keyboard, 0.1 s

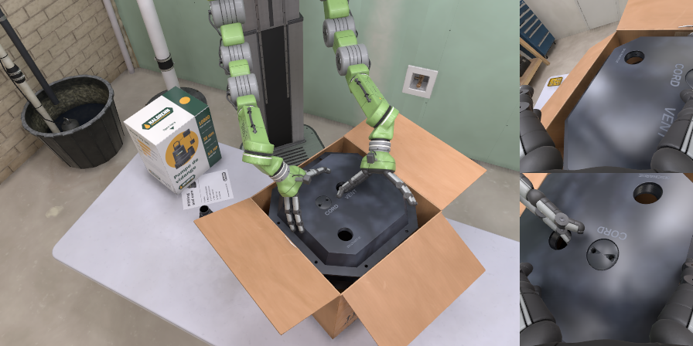R 73 995 679, 60 79 -14, -46 20 -87, 126, tips 18 -101 127, 18 103 128, -18 102 128, -18 -103 128. L 241 960 636, -15 57 -81, -87 32 38, 126, tips 19 101 127, 18 -101 129, -18 -101 129, -18 114 117. Camera 1387, -7 78 63, 100 9 0

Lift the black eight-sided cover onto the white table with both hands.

R> r10 L> r9 s1
